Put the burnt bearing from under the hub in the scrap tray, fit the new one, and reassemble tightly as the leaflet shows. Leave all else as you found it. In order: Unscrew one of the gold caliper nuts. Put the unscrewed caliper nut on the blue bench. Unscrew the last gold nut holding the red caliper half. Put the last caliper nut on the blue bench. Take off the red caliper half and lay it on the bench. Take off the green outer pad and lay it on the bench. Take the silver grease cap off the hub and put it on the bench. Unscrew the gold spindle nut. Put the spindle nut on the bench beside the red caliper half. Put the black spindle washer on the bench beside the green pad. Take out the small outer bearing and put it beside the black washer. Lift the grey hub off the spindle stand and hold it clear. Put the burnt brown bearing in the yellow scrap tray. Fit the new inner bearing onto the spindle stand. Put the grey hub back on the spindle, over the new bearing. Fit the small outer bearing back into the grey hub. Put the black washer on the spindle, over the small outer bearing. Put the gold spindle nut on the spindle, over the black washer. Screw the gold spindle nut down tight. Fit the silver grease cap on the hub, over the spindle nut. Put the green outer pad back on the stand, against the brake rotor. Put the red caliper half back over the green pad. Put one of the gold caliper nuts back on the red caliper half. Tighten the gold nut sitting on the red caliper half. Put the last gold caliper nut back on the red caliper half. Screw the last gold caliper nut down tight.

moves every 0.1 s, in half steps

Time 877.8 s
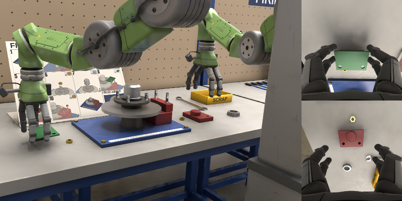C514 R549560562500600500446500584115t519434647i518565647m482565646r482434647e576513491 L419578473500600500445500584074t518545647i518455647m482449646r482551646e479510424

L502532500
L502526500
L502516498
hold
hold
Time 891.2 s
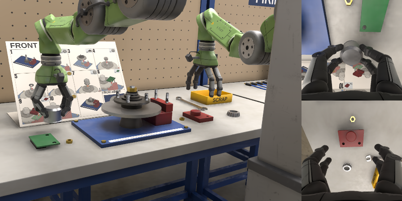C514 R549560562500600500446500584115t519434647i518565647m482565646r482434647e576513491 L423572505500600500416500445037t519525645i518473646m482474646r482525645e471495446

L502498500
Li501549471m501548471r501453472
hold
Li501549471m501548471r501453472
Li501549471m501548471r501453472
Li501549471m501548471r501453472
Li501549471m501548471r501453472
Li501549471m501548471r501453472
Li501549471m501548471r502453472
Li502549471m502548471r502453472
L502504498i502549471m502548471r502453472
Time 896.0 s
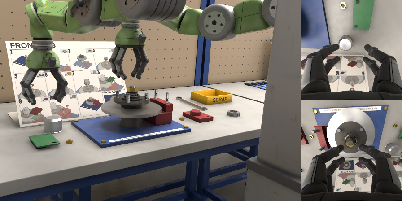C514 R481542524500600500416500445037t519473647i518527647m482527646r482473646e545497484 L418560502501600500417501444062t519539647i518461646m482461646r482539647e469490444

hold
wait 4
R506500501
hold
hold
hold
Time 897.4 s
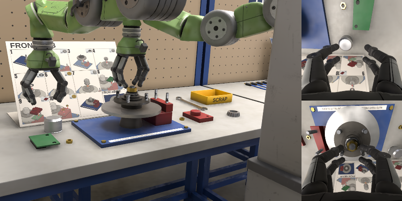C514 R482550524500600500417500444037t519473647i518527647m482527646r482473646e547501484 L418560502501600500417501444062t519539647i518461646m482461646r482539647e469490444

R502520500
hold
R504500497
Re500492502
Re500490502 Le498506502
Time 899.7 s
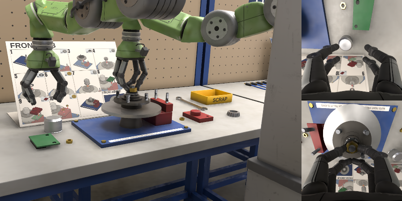C514 R482552524500600500422500437021t519483646i518520646m482505641r482495641e547501483 L418560502501600500417501444062t519539647i518461646m482461646r482539647e469491444

R499498496498468500500
R501498494500468500500
R501498494500468500500
R501498494500468500500
R501498496500470500500
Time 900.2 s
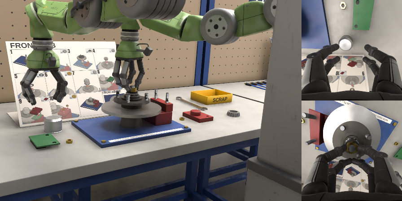C514 R481552523500600500442500418021t520483646i518520646m482505641r482495641e546499483 L418560502501600500417501444062t519539647i518461646m482461646r482539647e469491444

R503498495500480500500
R504498497
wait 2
Rt499511496i500482494m500492497r500508497
Rt501500500i500499500m500499500r500501500
Rt500499500i500501500m500501500r500499500
Rt500499500i500501500m500501500r500499500
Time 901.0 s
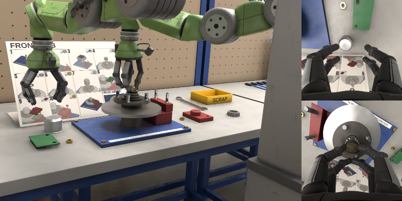C514 R481552523500600500450500414025t520481646i518522647m482507642r482493642e546499483 L418560502501600500417501444062t519539647i518461646m482461646r482539647e469491444

Rt500498499i500501499m500502499r500498499
Rt500498500i500502500m500502500r500498500
Rt500498500
hold
R505498505m500507502r500494502
R508496515t499499500i500499500m500510503r500490503
R517496516m500510504r500490504
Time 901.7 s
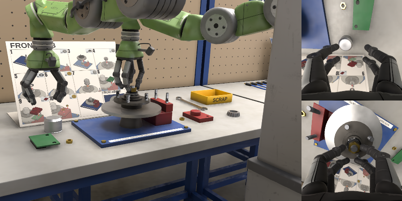C514 R481552524500600500450500414034t519478646i518528648m482515644r482485644e546499483 L418560502501600500417501444062t519539647i518461646m482461646r482539647e469491444

R528498510
R536498500i500492498m500503501r500497501
R541500490i500487497
R536498484i500485497
R529500475i500490498
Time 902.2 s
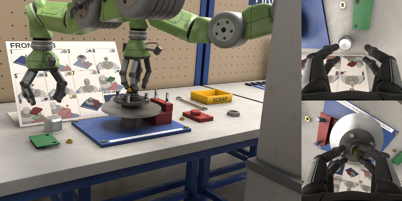C514 R487551523499600501449500414029t519478646i518523646m482524646r482480645e552501481 L417560502501600500417501444062t519539647i518461646m482461646r482539647e469491444

R529504465i500492498m500496499
R526508459i500497499m500494499
R515504467i500503501m500491498
R495498479i500505501m500490498
R476500490i500505501
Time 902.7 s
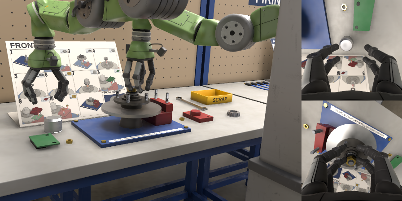C514 R489551516500600500449500414027t519478646i518521646m482518645r482478646e555503477 L419559502500600500417500444062t519539647i518461646m482461646r482539647e470491444

R465502495i500503501m500499500
R462500502m500502500r500505499
R464498506m500503501r500509498
R471496511r500511498
R480496517t500501500r500510498
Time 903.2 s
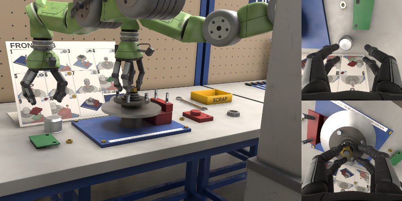C514 R481552519501600500449500414035t519472647i518523647m482519645r482481645e548500480 L418560502501600500417500444062t519539647i518461646m482461646r482539647e469491444

R486496525t499505499r500502500
R492496528t499508499r500499500
R502498526t499508499r500497501
R515498520
R526498512t500501499
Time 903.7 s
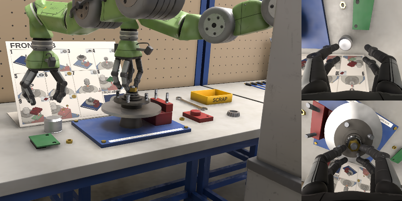C514 R480551525500600500450500414031t518480646i518527648m482520646r482481646e545499484 L417560502501600500417501444062t519539647i518461646m482461646r482539647e469491444

R535498505t500498500r500499500
R542498495i500493498
R543500489i500489498
R536500484i500487497
R529502475i500489498
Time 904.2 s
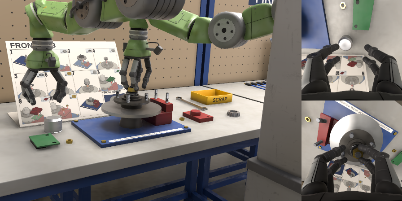C514 R487551523499600500449500414027t518478646i518521646m482527647r482480646e552501481 L417560502501600500417501444062t519539647i518461646m482461646r482539647e469491444

R527504467i500495499
R521504468500498498500i500502501m500489498
R506500473i500504501m500488497
R491500479i500504501m500489497
R478500487m500492497
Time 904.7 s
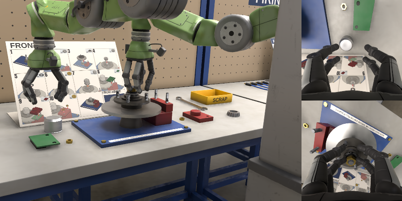C514 R489551516500600500450500414028t518478646i518522646m482518645r482477646e555503477 L419560502500600500417500444062t519539647i518461646m482461646r482539647e469491444

R469500495m500499500
R464500502m500503501r500506499
R464498506r500510498
R471496511m500503501r500511497
R479496520r500510497
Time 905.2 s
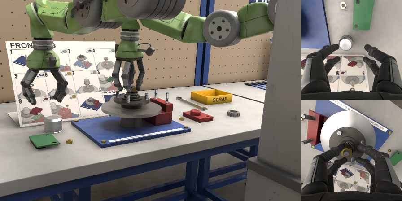C514 R481551519501600500450500414034t519472648i518522647m482519645r482481645e548501480 L418560502501600500417500444062t519539647i518461646m482461646r482539647e469491444

R484496525r500502499
R492498528t499507498r500498501
R504498526t499507498
R515498520t500505499
R526498510t500501500m500501500r500498500
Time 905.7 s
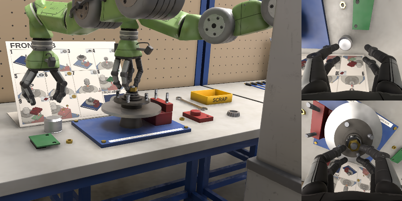C514 R480551525500600500450500413031t518480646i518527647m482520646r482481645e545499484 L417560502501600500417501444062t519539647i518461646m482461646r482539647e469491444

R535498505t500498500r500499500
R542500497i500493498
R541500491t500498500i500490497
R536500484i500488497
R529500475i500490498
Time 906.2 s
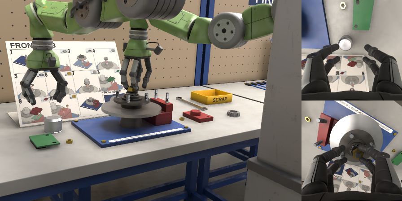C514 R487551523499600500450500414028t518477646i518522645m482529647r482480645e552502481 L418560502501600500417501444062t519539647i518461646m482461646r482539647e469491444

R525504468i500497500m500493498
R517500469t500500501i500501501m500488498
R510498476i500503501m500487497
Ri500503501m500489498
Rm500492498
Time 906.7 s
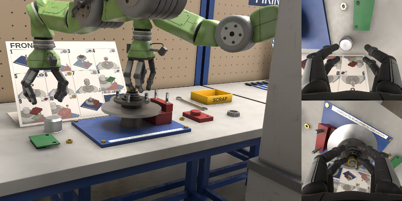C514 R491551517500600500450500413029t518477647i518522646m482520645r482480645e555504478 L419560502501600500417500444062t519539647i518461646m482461646r482539647e469491444

hold
hold
R493500495
R484500488
R474498490m500497500
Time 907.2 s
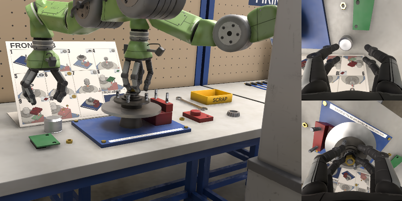C514 R488551516500600500450500413029t518477647i518522647m482516645r482474647e554503478 L418560502501600500417500444062t519539647i518461646m482461646r482539647e469491444

R469498497m500499500
R466498503m500504501r500508499
R465498510m500505501r500511498
R472498517r500512498
R481496521t500503499r500506499
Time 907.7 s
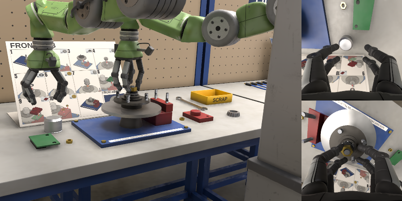C514 R480551519501600500450500414034t519472648i518522647m482520646r482482645e547500481 L418560502501600500417500444062t519539647i518461646m482461646r482539647e469491444

R490496526t499506498r500499500
R498498525t499507498
R509498521t499506498
R521498515
R532496509t500499500m500501500r500499500
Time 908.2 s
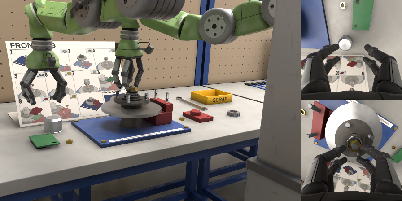C514 R481551525500600500450500413033t518480645i518528648m482520646r482480646e546499484 L418560502501600500417501444062t519539647i518461646m482461646r482539647e469491444

R539498502t500498501e521504495
R541500493i500491498e527504490
R539500488i500488497
R531500481i500487497
R528504471
